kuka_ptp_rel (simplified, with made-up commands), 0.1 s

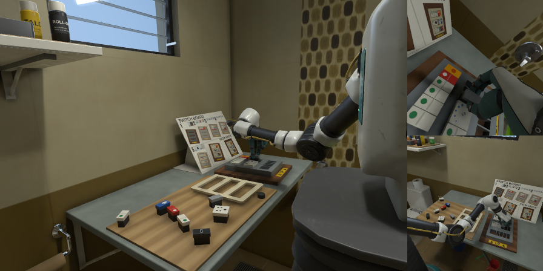R joints 30 38 65 -6 -88 76, 452 -641 81, 0 -5 -100, -5 -100 5, 18, tips 15 30 124, 23 62 125, 6 62 125, -10 43 56, -22 42 51. Torso joints 365. Base. Camera 102 443 393, 49 -85 -18, -87 -50 -4

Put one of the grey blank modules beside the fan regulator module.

PTP_REL {A1 -0.10, A2 -0.19, A3 -0.18, A4 -0.15, A5 0.24, A6 0.16}
GRIP(2.6)
